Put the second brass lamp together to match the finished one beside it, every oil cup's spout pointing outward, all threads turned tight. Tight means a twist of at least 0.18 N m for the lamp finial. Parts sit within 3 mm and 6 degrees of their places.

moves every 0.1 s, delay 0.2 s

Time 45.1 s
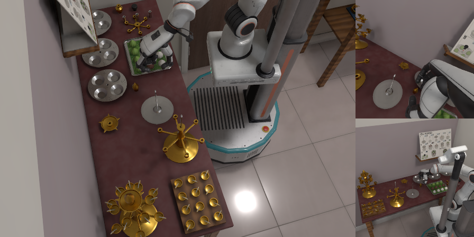C562 R474797472501598481405495470028t523533654i523600657m509562605r486557593l470555585e590694537

R482516559505501500500
R481518559505501501500
R482520557504501501500
R483521558504501501500
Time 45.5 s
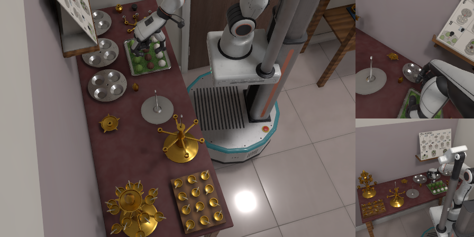C562 R466803497500599486405496470028t523533655i523601657m509562605r486557593l470555585e588693529

R484522558504501501500
R484522557504501501500
R484521556504501501500
R485521557504501501500
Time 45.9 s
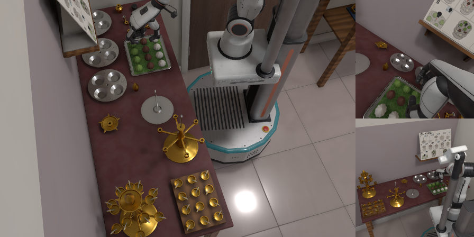C562 R457813525499600490405496471028t523533655i523601657m509562605r486557593l470555585e570691526

R485521558504500501500
R486520556504500501500
R486519554504500500500
R487519553504499500500
